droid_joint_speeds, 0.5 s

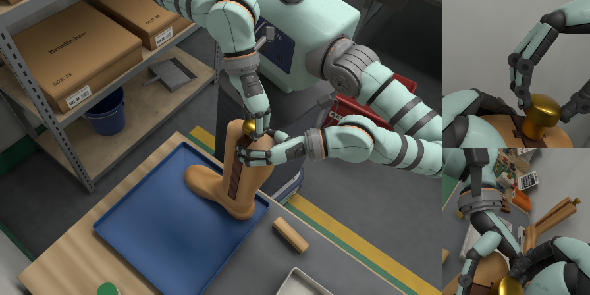R joints 123 13 -60 66 123 -85 37, 406 230 400, 0 0 -100, 30 95 0, 25, tips 13 22 104, 17 60 105, 3 60 105. L joints -6 84 33 135 108 -43 89, 407 235 349, 16 -90 -41, -98 -17 1, 50, tips 13 -9 105, 18 -71 105, 4 -71 106. Torso joints 227. Camera 739 477 934, -39 -38 -84, -75 65 6

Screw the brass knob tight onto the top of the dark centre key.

[0.41, 0.01, -0.46, 0.11, -0.10, -0.10, 1.43, 0.85, -0.005, -0.049, 0.018, 0.001, 0.032, 0.010, -0.001, 0.015, 0.005, 0.01, 0.02, -0.02, -0.01, -0.01, 0.02, 0.01, 0.56, 0.000, 0.000, 0.000, 0.000, 0.000, 0.000, 0.000, 0.000, 0.000, 0.000]
